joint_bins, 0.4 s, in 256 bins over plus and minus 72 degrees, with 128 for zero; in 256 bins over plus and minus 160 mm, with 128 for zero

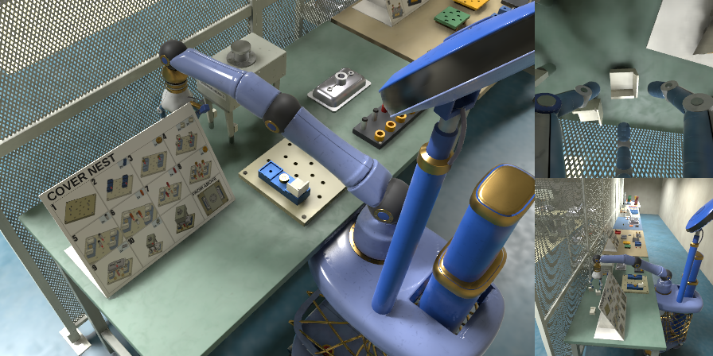R joints -18 56 -14 33 16 90 -64, 666 168 80, 1 8 -100, 26 96 8, 66, tips 0 -41 147, 35 20 147, -36 21 146. Torso joints 432. Base. Camera -271 777 1146, 45 -47 -76, -72 -70 0

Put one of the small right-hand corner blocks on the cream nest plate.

125 128 122 143 136 115 122 119 128 128 128 128 128 128 128 128 128 128 128 128 128
